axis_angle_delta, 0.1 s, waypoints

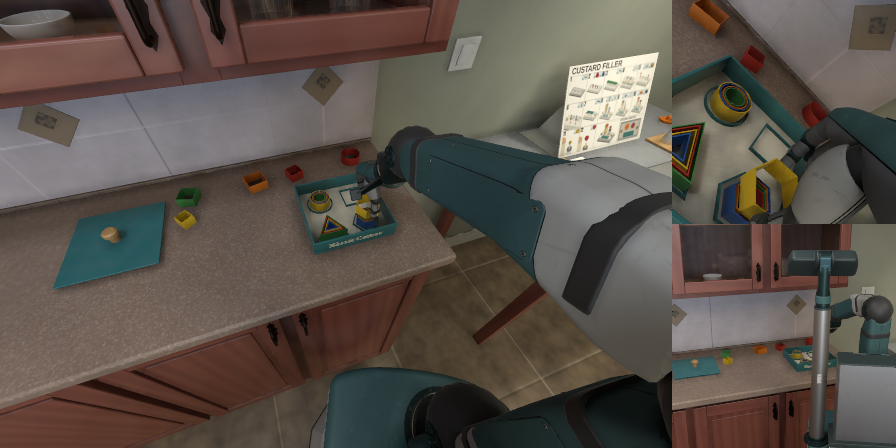R 460 155 988, 2 -4 -100, 92 40 0, 32, tips 15 13 124, 15 78 125, 6 44 71. Base. Head 6 50. Camera 17 181 1426, 64 7 -76, 11 -99 0

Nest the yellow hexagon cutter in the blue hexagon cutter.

position: 0.0 0.1 -1.7; rotation: -0.77 -0.63 -0.12 0.3; gripper: 3.0; thumb: 0.0 0.2 0.0; index: 0.0 -0.2 0.0; middle: 0.0 0.0 0.0
base: 0.0 0.0 0.0
